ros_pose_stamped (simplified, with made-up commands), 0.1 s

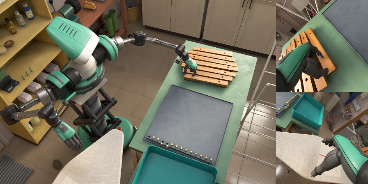R 343 -402 270, 0 0 -100, 100 0 0, 96, tips 15 -12 123, 21 106 124, 4 106 125, -12 107 122, -28 104 102. L 527 548 51, -4 -2 -100, -98 -20 5, 22, tips 15 -19 124, 16 -70 124, 6 -43 74, -10 -40 66, -22 -39 59. Base. Camera 1071 -676 1449, -42 48 -77, 80 60 -6
right_pose: {position: {x: 0.3429, y: -0.4023, z: 0.2702}, orientation: {x: -0.707, y: -0.707, z: -0.002, w: 0.001}}
right_gripper: {position: 0.0960}
right_thumb: {thumb_x: 0.0150, thumb_y: -0.0122, thumb_z: 0.1230}
right_index: {index_x: 0.0211, index_y: 0.1057, index_z: 0.1242}
right_middle: {middle_x: 0.0040, middle_y: 0.1063, middle_z: 0.1253}
right_ring: {ring_x: -0.0125, ring_y: 0.1067, ring_z: 0.1216}
right_little: {little_x: -0.0281, little_y: 0.1044, little_z: 0.1022}
left_pose: {position: {x: 0.5269, y: 0.5478, z: 0.0506}, orientation: {x: 0.774, y: -0.633, z: -0.009, w: 0.022}}
left_gripper: {position: 0.0224}
left_thumb: {thumb_x: 0.0148, thumb_y: -0.0195, thumb_z: 0.1242}
left_index: {index_x: 0.0160, index_y: -0.0705, index_z: 0.1237}
left_middle: {middle_x: 0.0064, middle_y: -0.0433, middle_z: 0.0740}
left_ring: {ring_x: -0.0097, ring_y: -0.0401, ring_z: 0.0660}
left_little: {little_x: -0.0216, little_y: -0.0395, little_z: 0.0593}
base: {forward: 0.0000, left: 0.0000, turn_left: 0.000}

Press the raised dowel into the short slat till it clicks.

right_pose: {position: {x: 0.3456, y: -0.3981, z: 0.2716}, orientation: {x: -0.707, y: -0.707, z: 0.000, w: 0.001}}
right_thumb: {thumb_x: 0.0149, thumb_y: -0.0120, thumb_z: 0.1231}
right_index: {index_x: 0.0211, index_y: 0.1056, index_z: 0.1243}
right_middle: {middle_x: 0.0039, middle_y: 0.1063, middle_z: 0.1253}
right_ring: {ring_x: -0.0126, ring_y: 0.1067, ring_z: 0.1216}
right_little: {little_x: -0.0282, little_y: 0.1043, little_z: 0.1022}
left_pose: {position: {x: 0.5204, y: 0.5517, z: 0.0258}, orientation: {x: 0.774, y: -0.631, z: -0.029, w: 0.041}}
left_gripper: {position: 0.0268}
left_thumb: {thumb_x: 0.0149, thumb_y: -0.0196, thumb_z: 0.1242}
left_index: {index_x: 0.0139, index_y: -0.0794, index_z: 0.1267}
left_middle: {middle_x: 0.0064, middle_y: -0.0435, middle_z: 0.0737}
left_ring: {ring_x: -0.0098, ring_y: -0.0406, ring_z: 0.0655}
left_little: {little_x: -0.0214, little_y: -0.0395, little_z: 0.0593}
